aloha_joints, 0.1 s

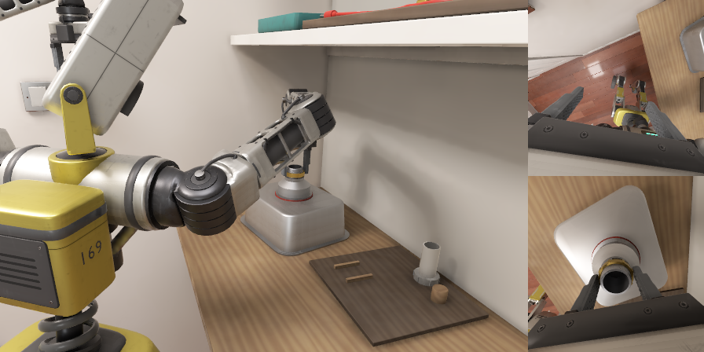R joints 114 29 -121 54 -63 88 166, 579 -271 1039, 0 0 -100, 55 -84 0, 59. L joints -13 147 50 81 146 -113 37, 333 228 1318, 0 0 -100, 0 -100 0, 110. Torso joints 398. Base. Camera -468 -459 1388, 91 25 -33, 26 -96 1
[-0.220, 2.557, 0.871, 1.422, 2.550, -1.969, 0.640, 1.00, 1.982, 0.499, -2.105, 0.945, -1.092, 1.532, 2.902, 0.53, 0.398, 0.000, 0.000, 0.000]

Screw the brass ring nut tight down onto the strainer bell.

[-0.220, 2.557, 0.871, 1.422, 2.550, -1.969, 0.640, 1.00, 1.982, 0.500, -2.104, 0.945, -1.092, 1.532, 2.902, 0.63, 0.398, 0.000, 0.000, 0.000]
